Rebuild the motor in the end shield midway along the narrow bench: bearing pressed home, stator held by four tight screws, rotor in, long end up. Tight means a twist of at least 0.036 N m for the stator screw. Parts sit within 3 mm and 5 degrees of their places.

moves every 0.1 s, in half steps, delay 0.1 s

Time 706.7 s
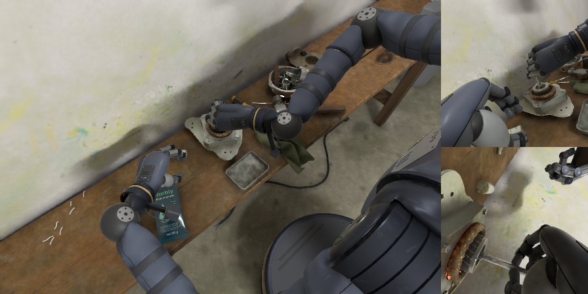C558 R491669385459535584410496458000t517536606i519554608m507545563r490543556l478542551e585623408 L469669339537582544501547412026t515474625i524433626m506433626r490459566l479461560e501659240

R502504504496500500500
R503504503496500500500
R503504503t504518490
hold
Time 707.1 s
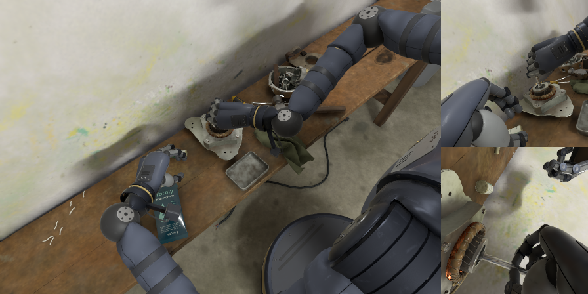C558 R491669386459537583410494458000t517536606i519554608m507545563r490543556l478542551e586623409 L469669339537582544501547412026t515474625i524433626m506433626r490459566l479461560e501659240

hold
R504504500499500503500
R506504499500500504500
R506504499500500504500
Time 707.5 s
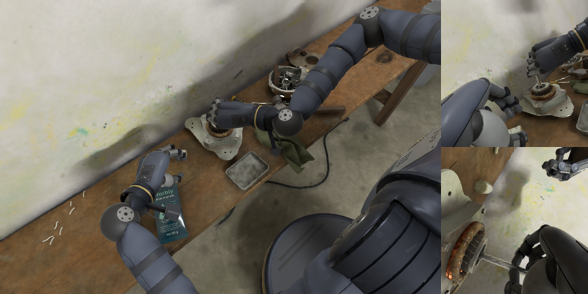C558 R491669386458536583410493458000t517536606i519553608m507545563r490543556l478542551e587624409 L469669339537582544501547412026t515474625i524433626m506433626r490459566l479461560e501659240

R504504500500500504500
R505504502500500504500
R507504501499500503500
R504502500499500503500
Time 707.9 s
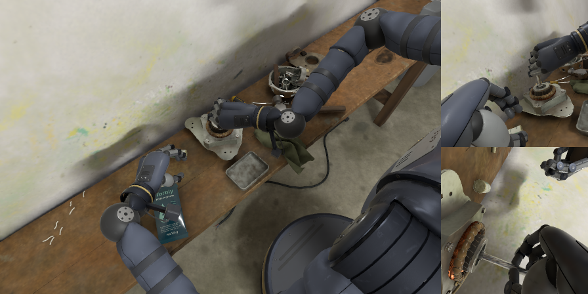C558 R492670386457535583410490458000t518536606i519553608m507545563r490543556l478542551e588625409 L469669339537582544501547412026t515474625i524433626m506433626r490459566l479461560e501659240

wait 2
R502498499
hold
R501498497501500497500
R498498496503500497500e488490497
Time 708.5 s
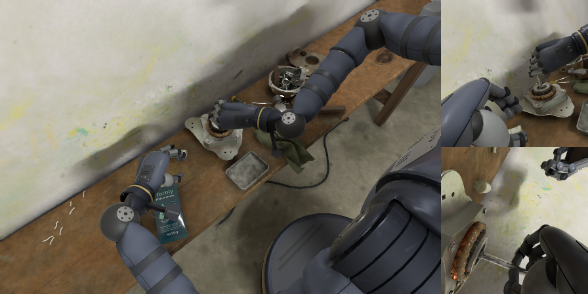C558 R492670386457535583410489458000t518536606i519553608m507545563r490543556l478542551e588625409 L469669339537582544501547412026t515474625i524433626m506433626r490459566l479461560e501659240

R496500495507500495500
R495500493506500493500
R495502493504500494500
R498504496
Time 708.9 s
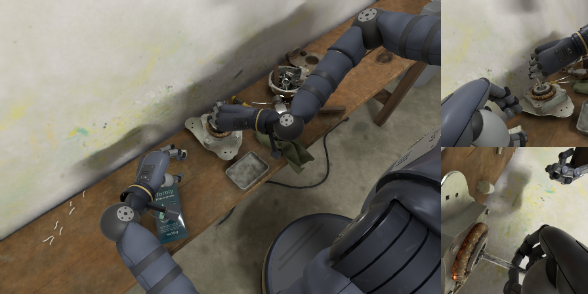C558 R491670385458533585410495457000t518536606i519553608m507545563r490543556l478542551e585624408 L469669339537582544501547412026t515474625i524433626m506433626r490459566l479461560e501659241

R501506497
R502508499
R502508499
R502508499
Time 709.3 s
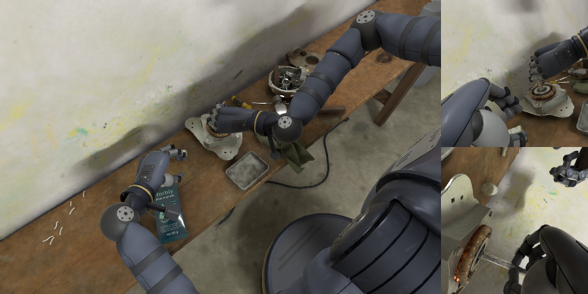C558 R491672385458533585410496457000t518536606i519553608m507545563r490543556l478542551e585625407 L469669339537582544501547412026t515474625i524433626m506433626r490459566l479461560e501659240

R499508498
R499508498
hold
hold
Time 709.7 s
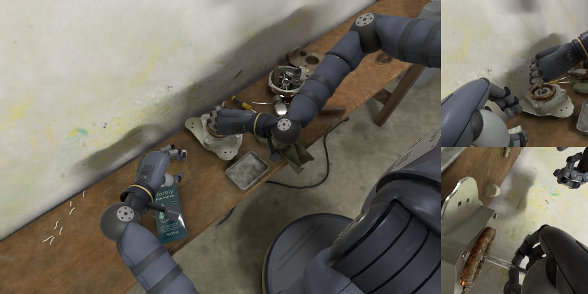C558 R491673385458533585410495457000t518536606i519553608m507545563r490543556l478542551e585626407 L469669339537582544501547412026t515474625i524433626m506433626r490459566l479461560e501659240

R503504501
hold
hold
R500506500t501510495i502489492
Rt499500500i500499500
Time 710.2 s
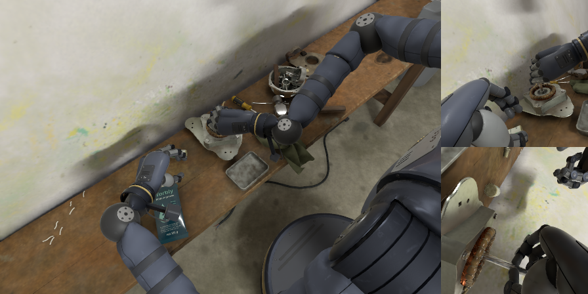C558 R491674385458533585410495457000t518536606i519554608m507545563r490543556l478542551e585626407 L469669339537582544501547412026t515474625i524433626m506433626r490459566l479461560e501659240

R503506501t500498500i499501500
Rt500497500i499502499
Rt501496500i500504500
Rt501493501i499510499m500499503r500499502l500499501
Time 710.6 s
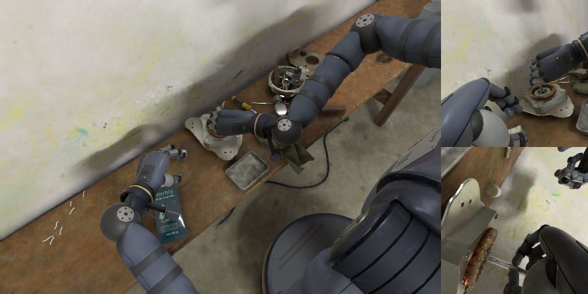C558 R491674385458533585410495457003t517533606i519556608m507545563r490543556l478542551e586626407 L469669339537582544501547412026t515474625i524433626m506433626r490459566l479461560e501659240

R500500500t500492501i498513500m500499506r501496503l501498505
Rt500497500i499509500r500499505l500499503
Ri500503500m500500506r500499503l501499506
Ri500499500m500500506r500501505l500499504
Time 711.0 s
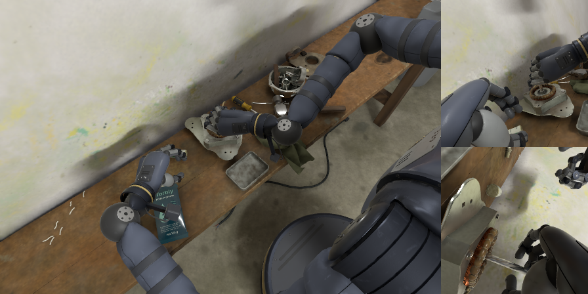C558 R491674385458533585410496457014t518527607i517568608m507544569r490541560l478540555e586626407 L469669339537582544501547412026t515474625i524433626m506433626r490459566l479461560e501659240

hold
Rr500501503l500499502
Rr500500502
Rl501500501
hold
R505496491r500499501
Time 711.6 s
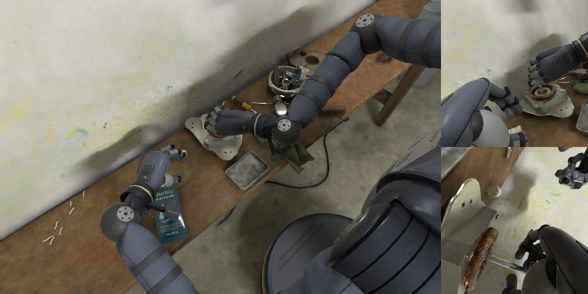C558 R491674385458533585410496457012t518528607i517567608m507544574r490541565l479539559e586626407 L469669339537582544501547412026t515474625i524433626m506433626r490459566l479461560e501659240

R511490476
R521484463e491498495
R529478457
R543468469
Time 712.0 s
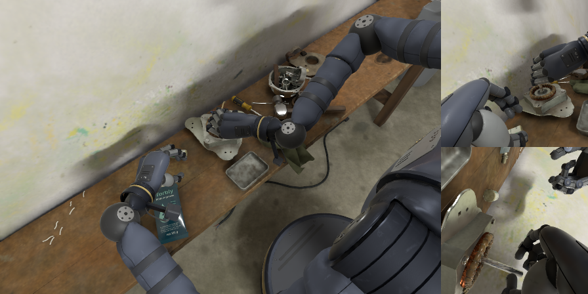C558 R494672379458533585410495457012t518528607i517567608m507544574r490540566l479539559e585626406 L469669339537582544501547412026t515474625i524433626m506433626r490459566l479461560e501659240

R564456492
R579446516e546470541
R585442527e556462545
R584442529e565462544
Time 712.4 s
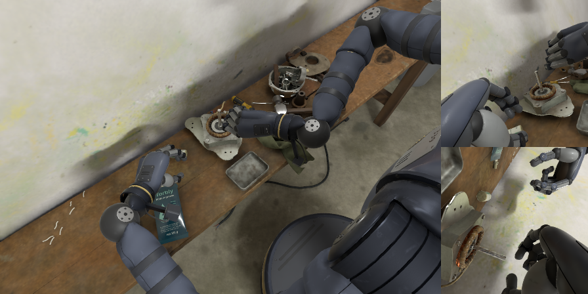C558 R509662378458533584410495457012t518528607i517567608m507544574r490540566l479539559e594621414 L469669339537582544501547412026t515474625i524433626m506433626r490459566l479461560e501659241

R584442529e569462540
R577446528e566464533
R564456523e557468526
R542470517
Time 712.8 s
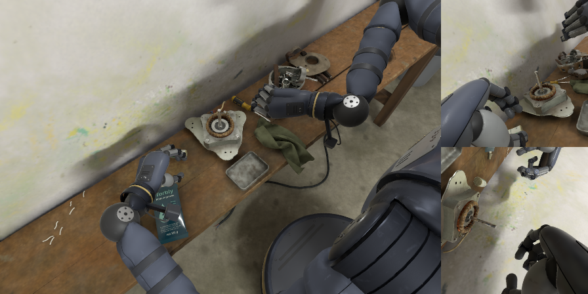C558 R526650384458533584410495457012t518528607i517567608m507544574r490540566l479539559e608613422 L469669339537582544501547412026t515474625i524433626m506433626r490459566l479461560e501659241

R518486507
hold
hold
hold
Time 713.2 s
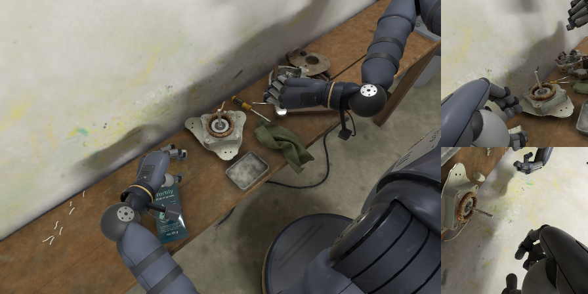C558 R529648386458533585410495457012t518528607i517567608m507544574r490540566l479539559e610612423 L469669339537582544501547412026t515474625i524433626m506433626r490459566l479461560e501659240

hold
hold
hold
hold
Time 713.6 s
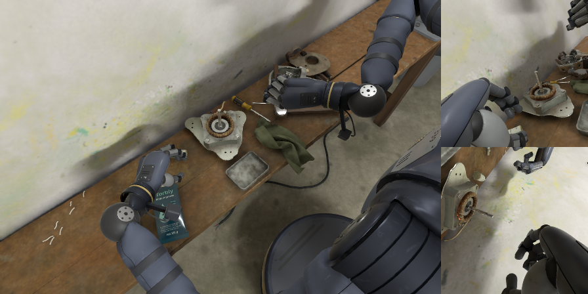C558 R529648386458533585410495457012t518528607i517567608m507544574r490540566l479539559e610612423 L469669339537582544501547412026t515474625i524433626m506433626r490459566l479461560e501659240

hold
hold
hold
hold
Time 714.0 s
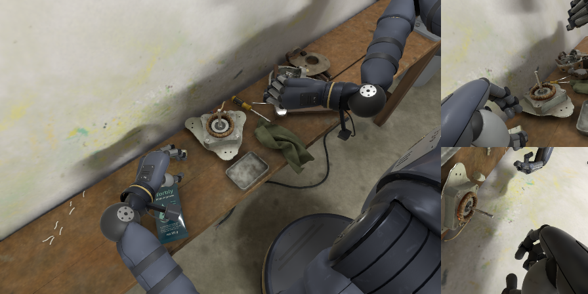C558 R529648386458533585410496457012t518528607i517567608m507544574r490540566l479539559e610612423 L469669339537582544501547412026t515474625i524433626m506433626r490459566l479461560e501659240

done
